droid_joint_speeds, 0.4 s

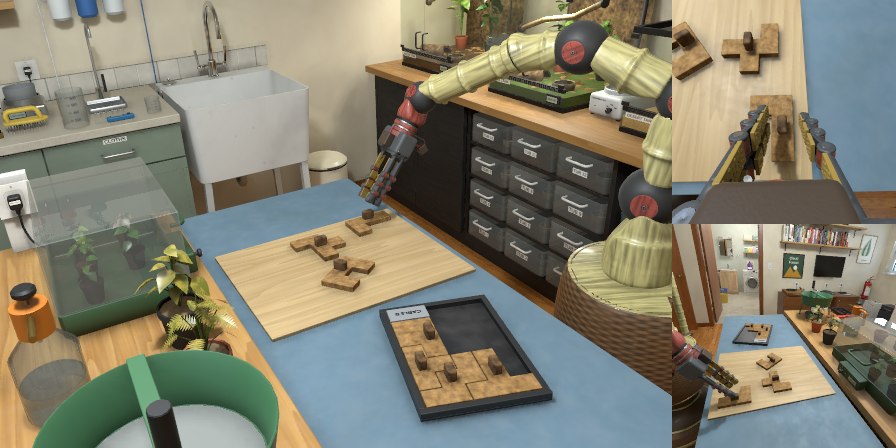R joints 33 -9 67 58 40 54 -88, 646 -223 871, 49 30 -82, 54 -84 1, 40. Torso joints 17. Base. Camera 560 1257 1524, 11 -89 -44, -99 -9 -6

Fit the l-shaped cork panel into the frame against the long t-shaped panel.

[-0.01, -0.01, 0.00, 0.01, 0.00, -0.01, 0.00, 0.70, 0.000, 0.000, 0.000, 0.000]
